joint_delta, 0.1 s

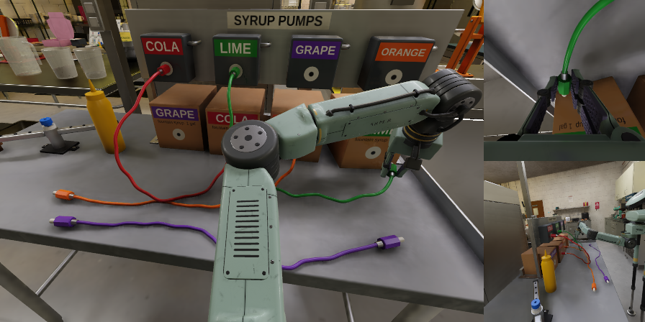R joints -20 108 79 87 -89 -89 -55, 798 -254 73, 36 -9 -93, 23 97 0, 24. Torso joints 600. Camera 241 22 430, 79 20 -57, 25 -97 0

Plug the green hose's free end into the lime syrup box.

R511521521489497488413476
